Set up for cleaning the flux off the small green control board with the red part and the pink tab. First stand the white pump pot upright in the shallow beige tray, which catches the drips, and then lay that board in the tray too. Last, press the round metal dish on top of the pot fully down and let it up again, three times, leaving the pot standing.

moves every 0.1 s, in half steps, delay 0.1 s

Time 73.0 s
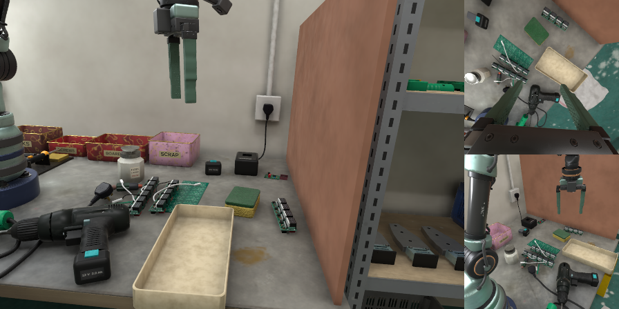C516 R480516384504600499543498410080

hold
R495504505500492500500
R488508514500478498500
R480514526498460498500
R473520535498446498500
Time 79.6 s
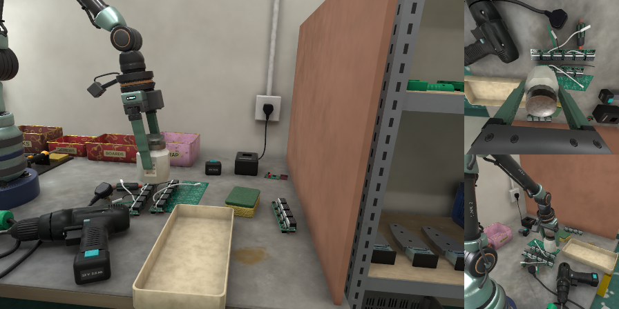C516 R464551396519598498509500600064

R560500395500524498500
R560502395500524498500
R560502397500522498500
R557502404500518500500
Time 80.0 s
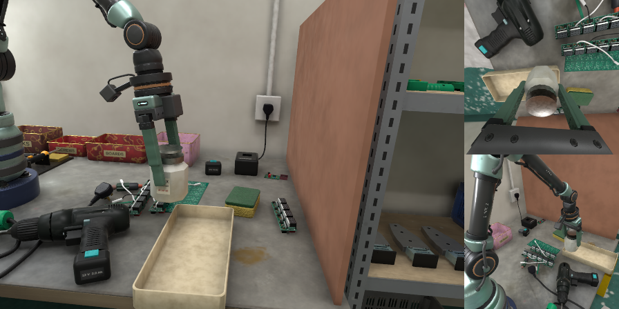C516 R477551375518598495527500596064

R553504412500516498500
R543512426500512498500
R533520442500508498500
R521526464
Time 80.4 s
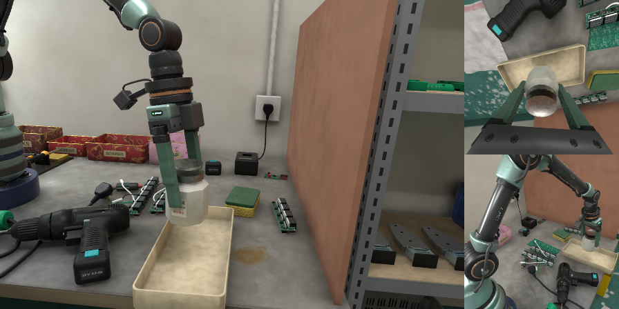C516 R487553358517598493536500593064

R510526484500502498500
R503516495
hold
hold
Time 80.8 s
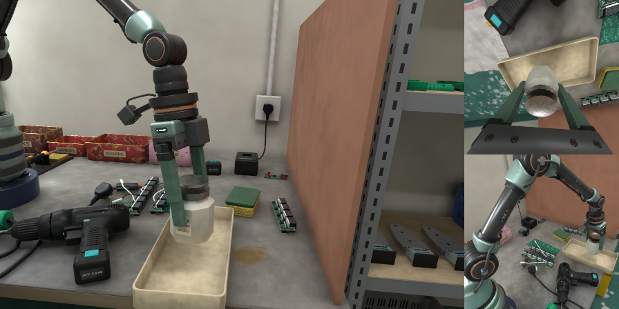C516 R489557355518598493538500593064

hold
R500512500
R502528500
R500538502
R500540502
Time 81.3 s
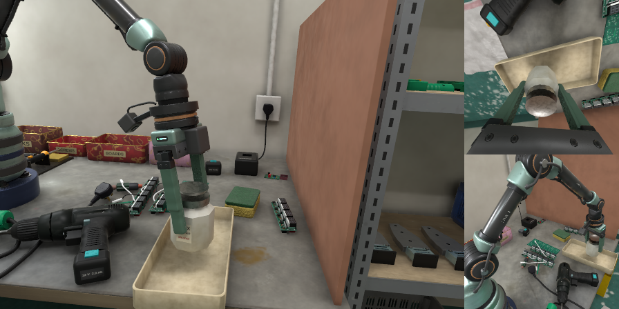C516 R489561355518598493538500593064

R500534500
R500526500
R500516500
R500510500500500500512
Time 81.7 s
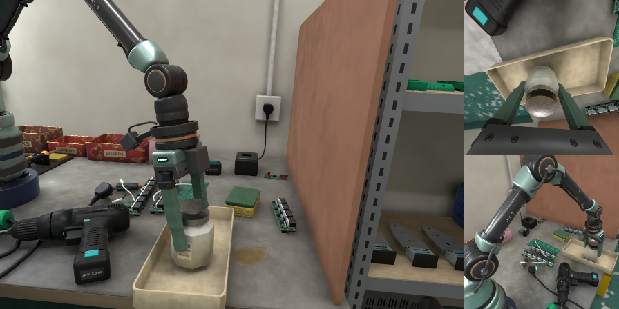C516 R489568355518598493538500593064

hold
hold
hold
hold
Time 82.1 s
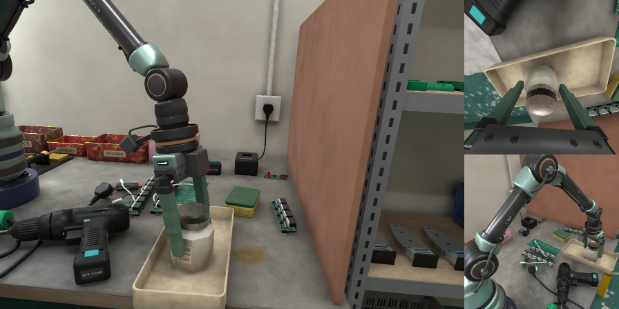C516 R489568355518598493538500593076

hold
R498482500
R496460501
R494438503
R495424505500498500500
R501416518498484500500
